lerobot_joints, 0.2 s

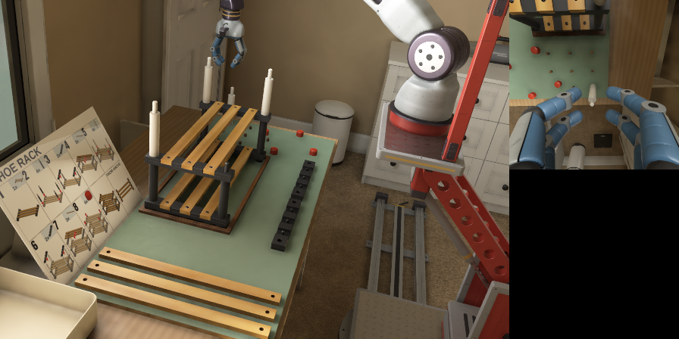R joints 24 56 69 -1 56 -24, 813 -288 277, -1 -1 -100, 100 0 -1, 33, tips 18 -24 146, 18 24 146, -18 24 146, -18 -25 146. Torso joints 573. Base. Camera 327 1425 855, 17 -86 -49, -96 -25 11
{"j1.pos": 23.9, "j2.pos": 55.7, "j3.pos": 69.0, "j4.pos": -0.8, "j5.pos": 55.5, "j6.pos": -23.6, "grip.pos": 26, "thumb_x.pos": 18.5, "thumb_y.pos": -24.3, "thumb_z.pos": 146.4, "index_x.pos": 18.4, "index_y.pos": 24.2, "index_z.pos": 146.3, "middle_x.pos": -18.4, "middle_y.pos": 24.0, "middle_z.pos": 146.5, "ring_x.pos": -18.4, "ring_y.pos": -24.8, "ring_z.pos": 146.2, "t1.pos": 573.0, "forward.pos": 0.0, "left.pos": 0.0, "turn_left.pos": 0.0}

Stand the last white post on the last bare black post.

{"j1.pos": 27.1, "j2.pos": 60.2, "j3.pos": 65.4, "j4.pos": -0.7, "j5.pos": 54.2, "j6.pos": -26.8, "grip.pos": 26, "thumb_x.pos": 18.5, "thumb_y.pos": -24.3, "thumb_z.pos": 146.5, "index_x.pos": 18.4, "index_y.pos": 24.3, "index_z.pos": 146.2, "middle_x.pos": -18.4, "middle_y.pos": 23.6, "middle_z.pos": 146.8, "ring_x.pos": -18.4, "ring_y.pos": -24.9, "ring_z.pos": 146.2, "t1.pos": 573.0, "forward.pos": 0.0, "left.pos": 0.0, "turn_left.pos": 0.0}
